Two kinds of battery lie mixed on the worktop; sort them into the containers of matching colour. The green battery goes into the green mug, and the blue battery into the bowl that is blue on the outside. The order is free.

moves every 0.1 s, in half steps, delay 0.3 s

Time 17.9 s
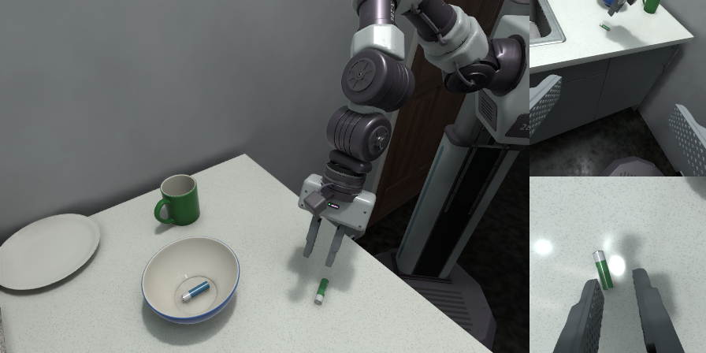C539 R523620339480593470410494543028e543511408 L657564353413549498498499600104e771561349

hold
R502498502500498500500
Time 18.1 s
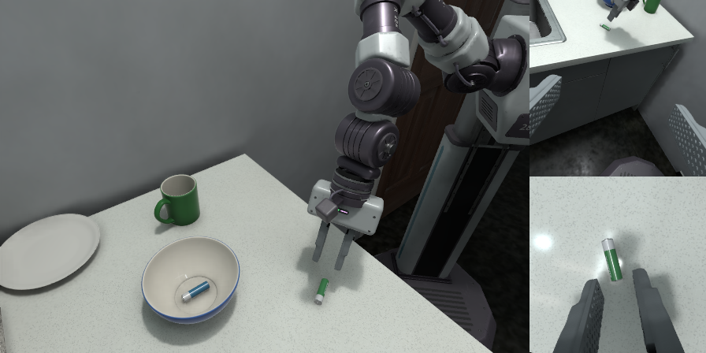C539 R526623339480593470409494541028e543512407 L657564353413549498498499600104e771561349

R502498502
hold
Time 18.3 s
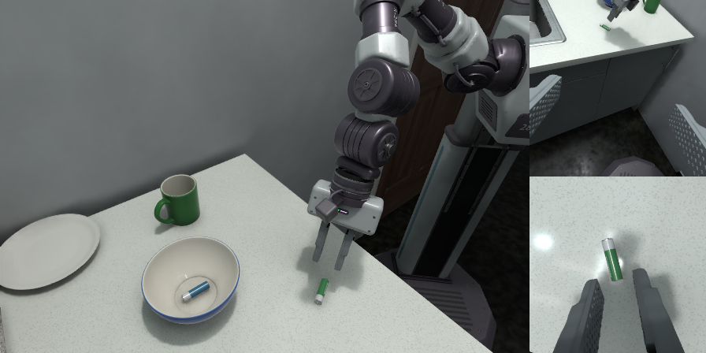C539 R526623339480593470409494541028e543512407 L657564353413549498498499600104e771560349

R500510500
R501528494
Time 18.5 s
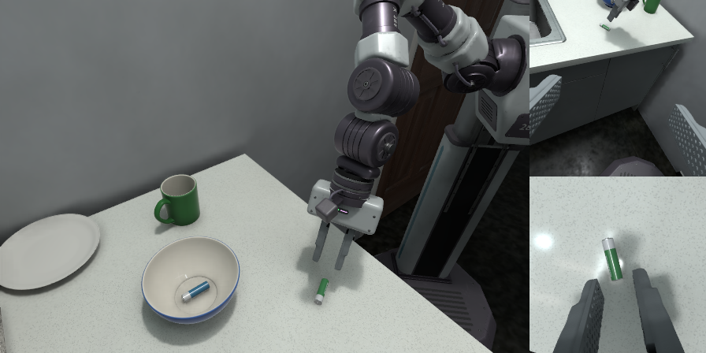C539 R526623339481593470409494540028e543512407 L657564353413549498498499600104e771560349

R501546487500500498500
R499556484500498498500
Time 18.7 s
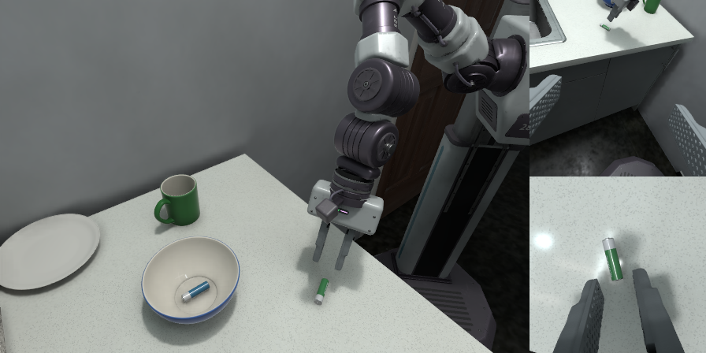C539 R526623339481593470409494540028e543512407 L657564353413549498498499600104e771560349

R497552488
R496538493
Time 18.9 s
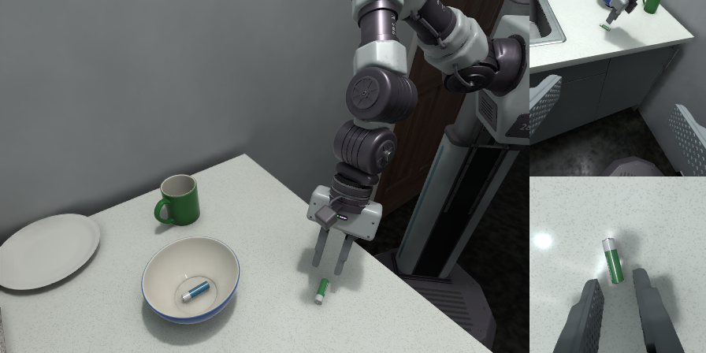C539 R526627338481593470409494540028e543514405 L657564353413549498498499600104e771561349

R499520496
hold
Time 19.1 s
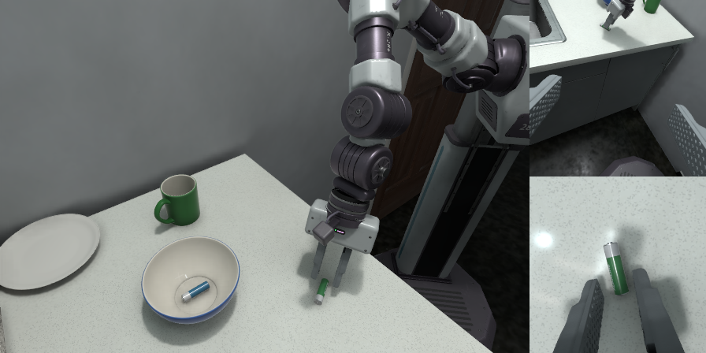C539 R525633337482594470408495539028e541518402 L657564353413549498498499600104e771560349

hold
hold
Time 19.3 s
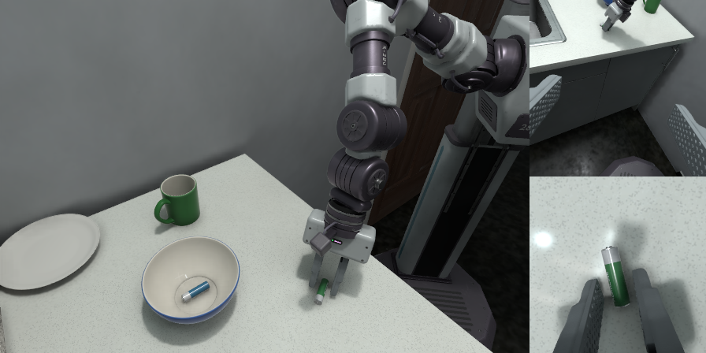C539 R525636336482594470408495539028e540521399 L657564353413549498498499600104e771560349

hold
R502502502500500500472
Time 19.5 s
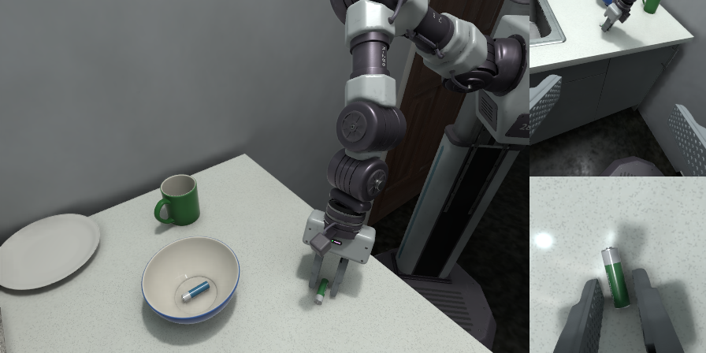C539 R525636336482593469408495539028e540522399 L657564353413549498498499600104e771560349

hold
hold
hold
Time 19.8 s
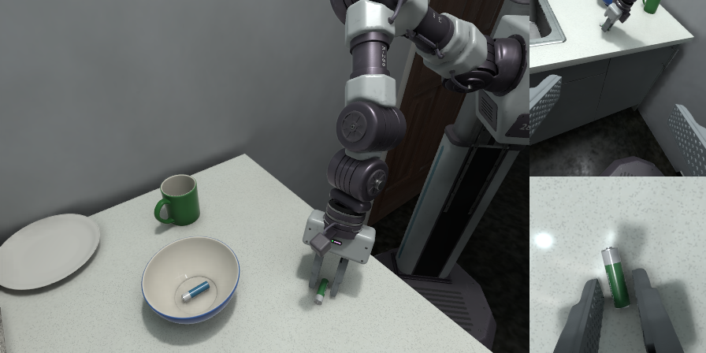C539 R525636336482594470408495539028e540522399 L657564353413549498498499600104e771561349

hold
hold
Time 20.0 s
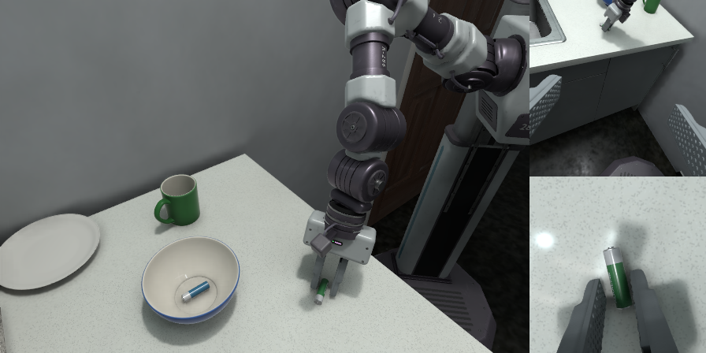C539 R525637335482594469408495539021e540522399 L657564353413549498498499600104e771561349

hold
hold
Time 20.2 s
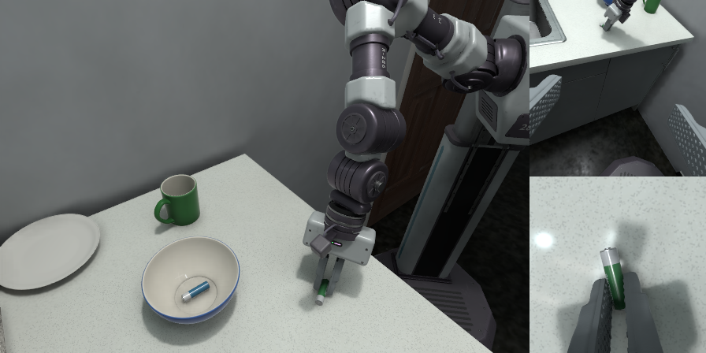C539 R525637335482594470408495539013e540522399 L657564353413549498498499600104e771561349

hold
hold
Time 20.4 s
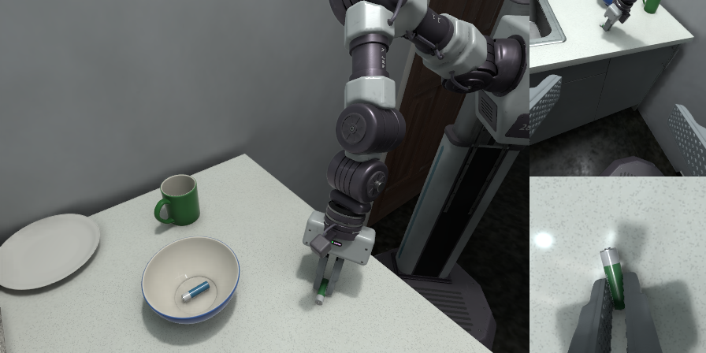C539 R525637336482594470408495539012e540522399 L657564353413549498498499600104e771560349

R501474504502494502500
R499450504505486503500
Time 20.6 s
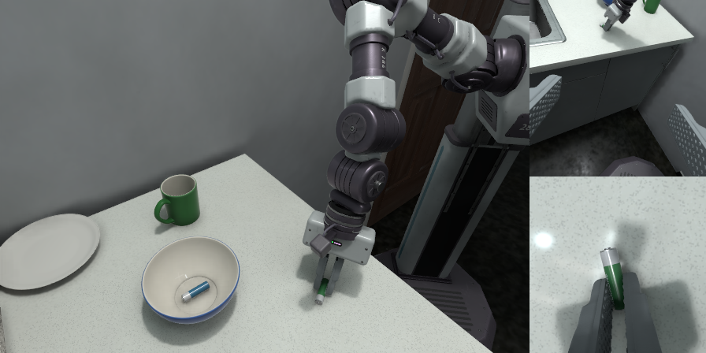C539 R525637336482594470408495539012e540522399 L657564353413549498498499600104e771560349

R492434510507474505500
R483432516510466506500e510466528
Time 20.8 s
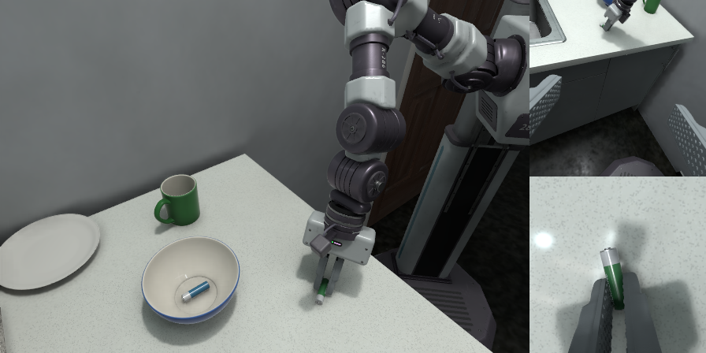C539 R525637336482594470408495539012e540522399 L657564353413549498498499600104e771560349

R472436522510462508500e502476536
R463444528512462508500e501482533
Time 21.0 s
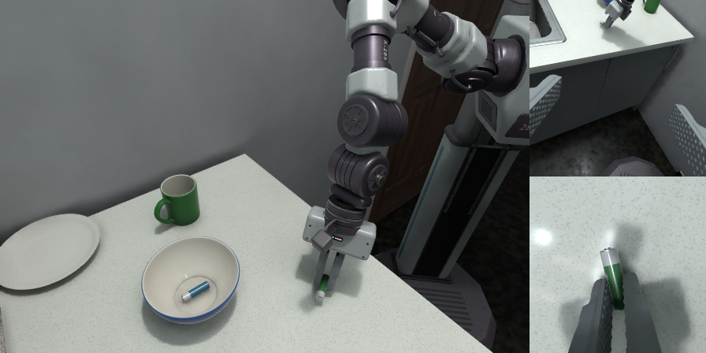C539 R525632336483594470406494535012e541519401 L657564353413549498498499600104e771560349

R456454532511464506500e504484526
R452458535511464506500
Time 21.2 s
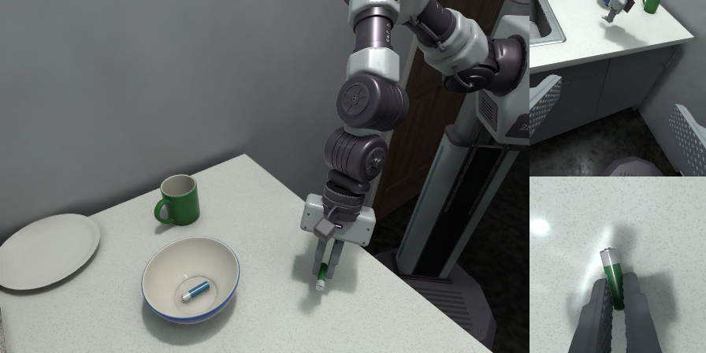C539 R523625337484594471403491523012e542515404 L657564353413549498498499600104e771560349

R447464538510462508500
R445468541510462508500
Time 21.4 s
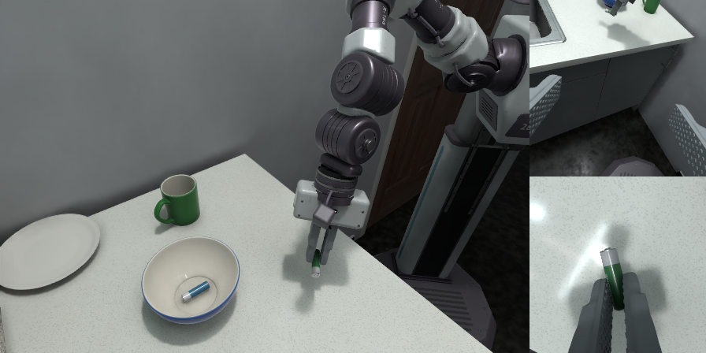C539 R519620340485595473401487509012e542513409 L657564353413549498498499600104e771561349

R443474541512462508500
R443478541512462508500
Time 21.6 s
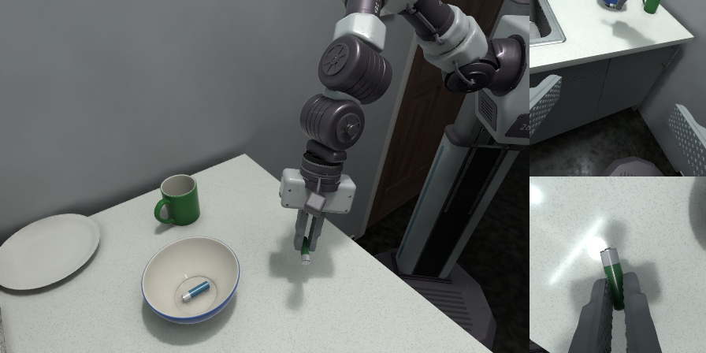C539 R514615343487596475401486496012e542511411 L657564353413549498498499600104e771561349

R441482541512462508500
R441484541510462508500
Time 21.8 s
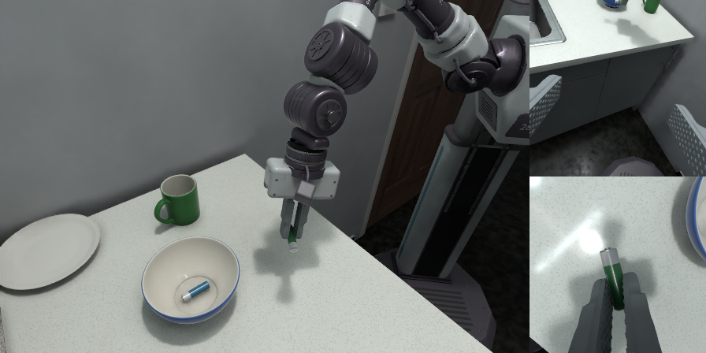C539 R508612347488596476403483481012e543510414 L657564353413549498498499600104e771561349

R440486544510462508500
R440488544510462508500
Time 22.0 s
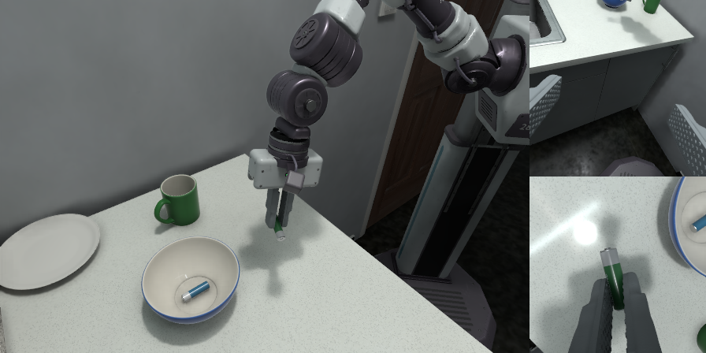C539 R502610351489597479407482467012e543509414 L657564353413549498498499600104e771561349

R440490544512462508500
R440492544512462508500
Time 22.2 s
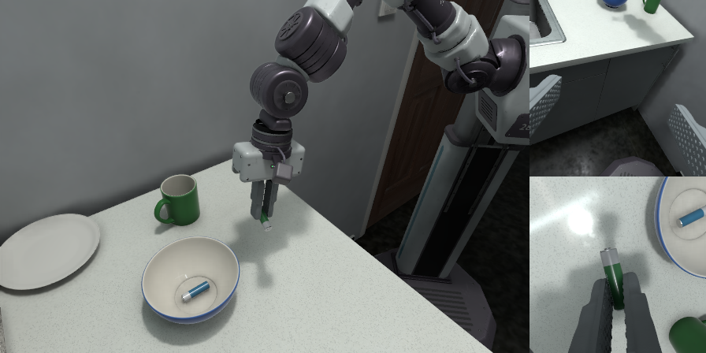C539 R495609355489598481413481454012e543509413 L657564353413549498498499600104e771561349

R439494542510464508500
R440494544510464508500
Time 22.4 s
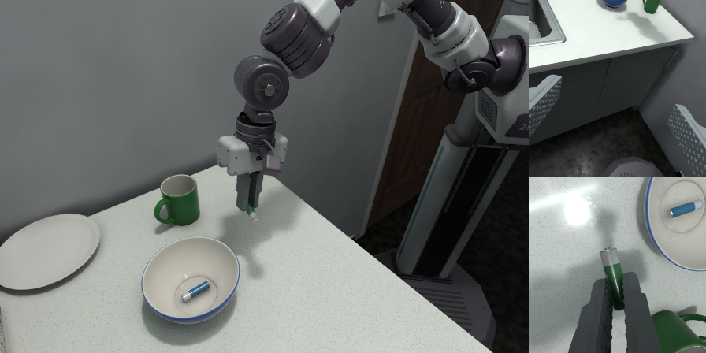C539 R489607360489598483421481442012e543510413 L657564353413549498498499600104e771561349

R438494544510462508500
R438494544512462508500
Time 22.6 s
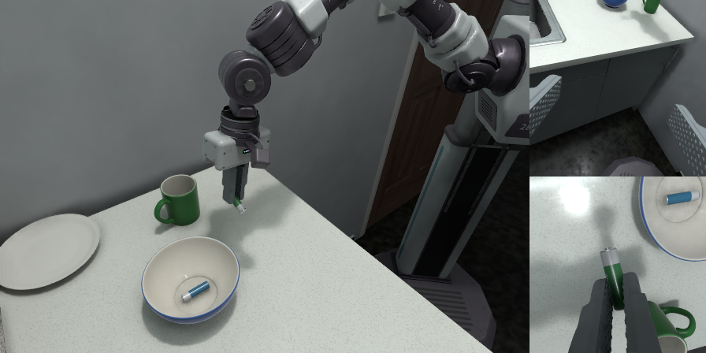C539 R482607364489598486430482431012e542511411 L657564353413549498498499600104e771561349

R438496544512462508500
R439496542510462508500
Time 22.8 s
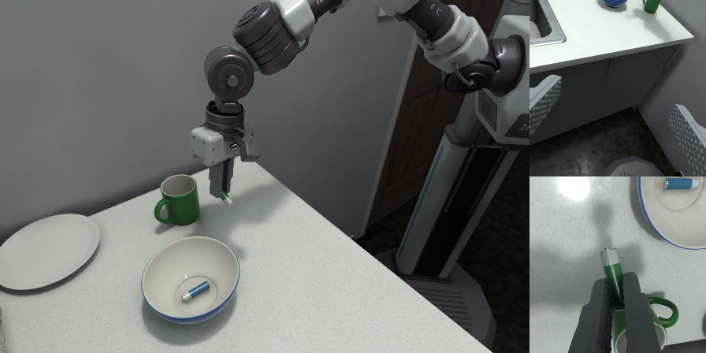C539 R476607368488599488440483422012e541514410 L657564353413549498498499600104e771561349

R439496542510464508500
R443496541510466506500
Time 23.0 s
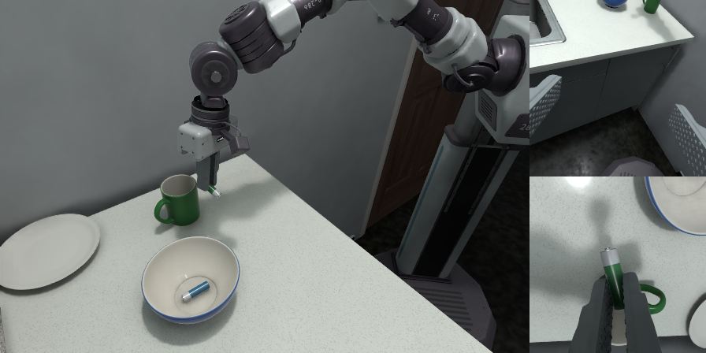C539 R469606373487599490452485413012e539517409 L657564353413549498498499600104e771561349

R454496534508472507500
R468496523505480505500
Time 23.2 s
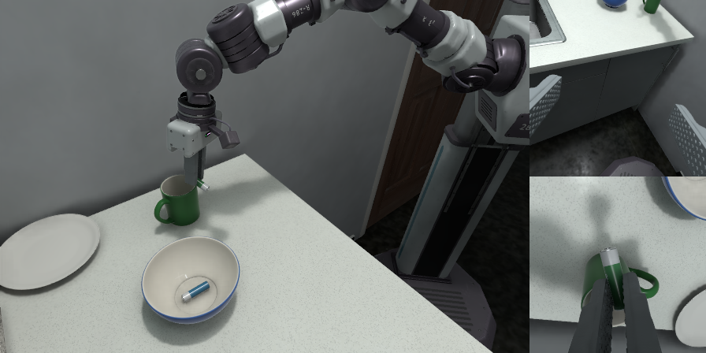C539 R462606377486599492465487407012e537521408 L657564353413549498498499600104e771561349

R486496513503490503500
R497496507
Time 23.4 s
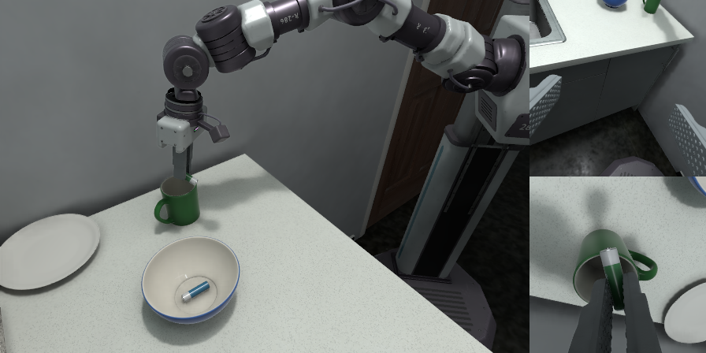C539 R456606381485599494477490403012e534526408 L657564353413549498498499600104e771561349

hold
R504496501500500500500
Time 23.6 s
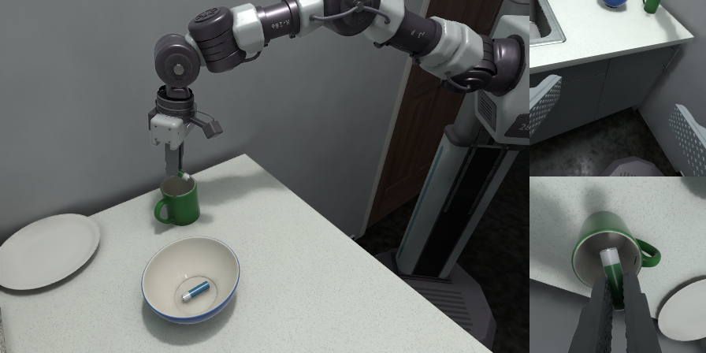C539 R452606383484598494485492401012e533529409 L657564353413549498498499600104e771561349

hold
R500510502
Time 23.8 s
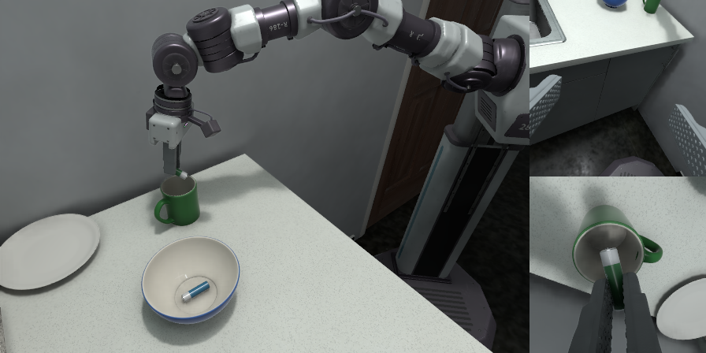C539 R451606384483598495487493401012e532529409 L657564353413549498498499600104e772561349

R499532504
R497556505
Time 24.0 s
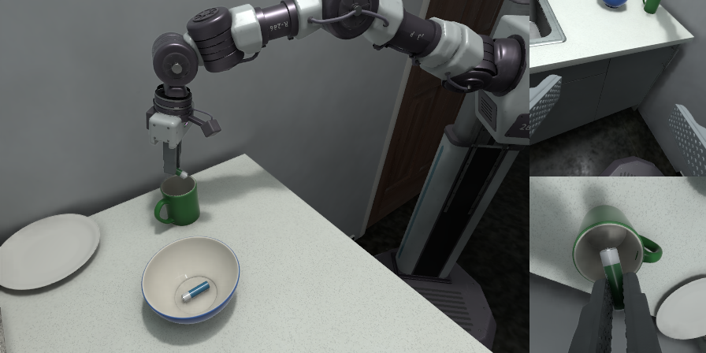C539 R452606384483598495487493401012e532530409 L657564353413549498498499600104e772561349

R501572504
R503578503
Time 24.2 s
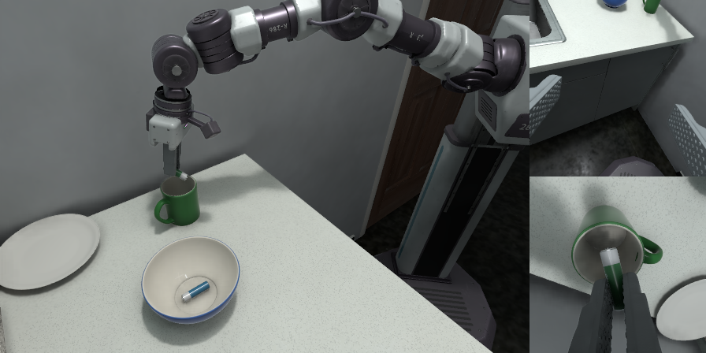C539 R451607384483598495487493401012e532530409 L657564353413549498498499600104e771561349

R502576502
R502562502
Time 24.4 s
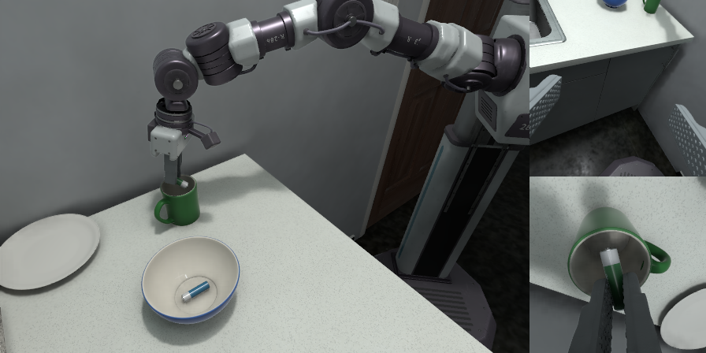C539 R451614384483598495487493401012e531533408 L657564353413549498498499600104e771561349

R502542502
R504522501
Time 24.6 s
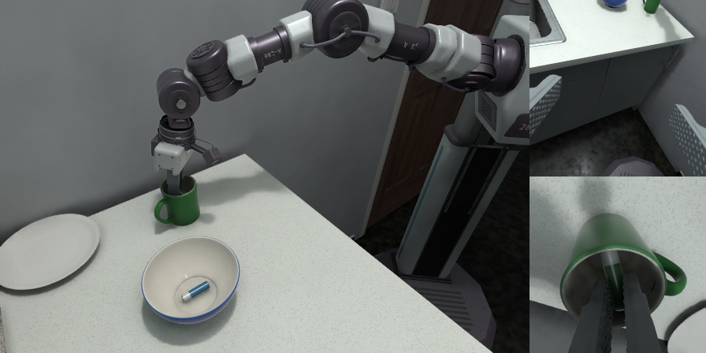C539 R451623384483598495487493401012e530537408 L657564353413549498498499600104e771561349

hold
R505498503
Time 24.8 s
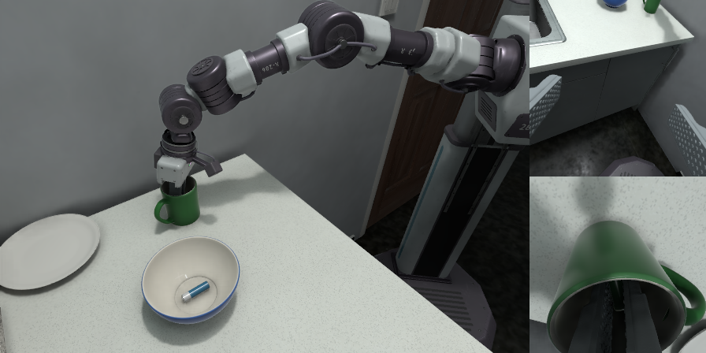C539 R451629384483598495487493401012e528542408 L657564353413549498498499600104e771561349

R503496503
hold
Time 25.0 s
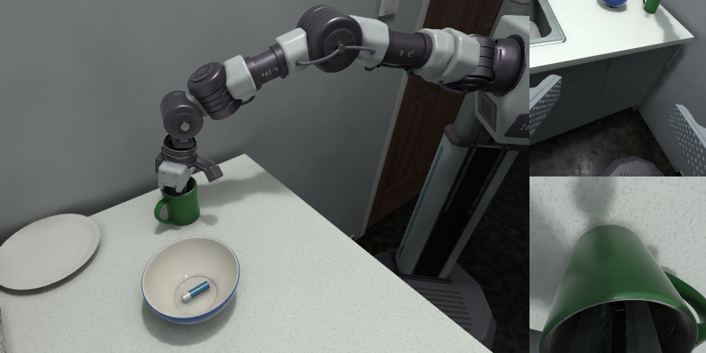C539 R451631384483598495487493401012e528543407 L657564353413549498498499600104e771561349

R502498502500498500510
R502496502500498500507
R502496502500500500500
